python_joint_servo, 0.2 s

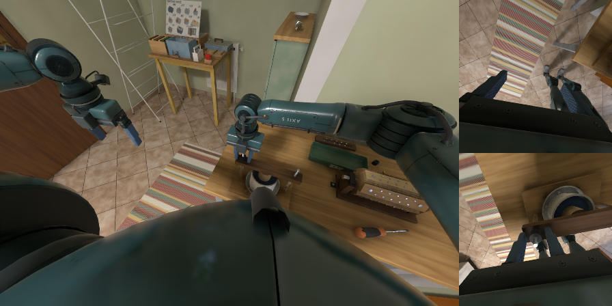R joints 82 8 -98 84 -97 80 -93, 444 29 177, 0 0 -100, -17 -98 0, 38. L joints -14 100 14 119 98 -85 32, 349 394 302, 0 0 -100, 0 -100 0, 110. Torso joints 508. Base. Camera 104 14 629, 61 12 -79, 19 -98 0
right.servo_j([1.435, 0.142, -1.708, 1.459, -1.684, 1.402, -1.631])
right.gripper.move(0.038)
left.servo_j([-0.252, 1.742, 0.247, 2.084, 1.711, -1.481, 0.550])
left.gripper.move(0.110)
torso.move(0.508)
base.move(0.000, 0.000, 0.000)

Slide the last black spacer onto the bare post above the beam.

pass
